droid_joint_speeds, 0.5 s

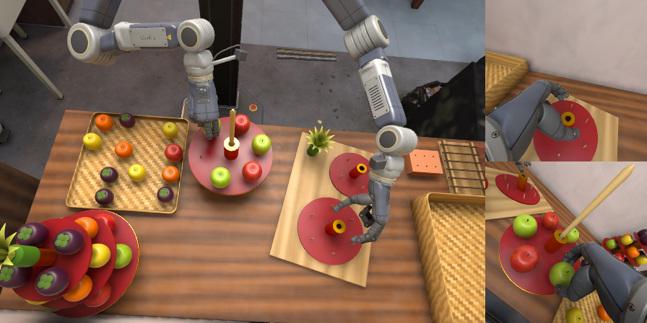R joints 17 52 -81 105 19 -91 64, 445 22 139, 1 0 -100, 98 18 1, 45, tips 15 16 124, 24 76 125, 6 76 124, -10 42 56, -22 42 51. L joints 52 60 -64 47 78 -39 20, 694 398 123, 33 -55 -77, -86 -51 0, 70, tips 15 -4 125, 24 -89 126, 7 -89 125, -10 -41 66, -22 -39 60. Torso joints 616. Base. Camera 820 94 809, -37 3 -93, -6 100 6

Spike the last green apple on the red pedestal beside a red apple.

[0.03, -0.05, -0.08, -0.05, -0.06, 0.09, 0.02, 0.68, -0.001, -0.005, 0.001, 0.000, 0.004, 0.001, 0.000, 0.003, 0.001, -0.001, 0.002, 0.000, 0.000, 0.000, 0.000, -0.01, 0.00, 0.00, -0.01, 0.00, 0.00, 0.00, 0.28, 0.000, 0.000, 0.000, 0.000, 0.000, 0.000, 0.000, 0.000, 0.000, 0.000, 0.000, 0.000, 0.000, 0.000, 0.000, -0.001, 0.000, 0.000, 0.000]
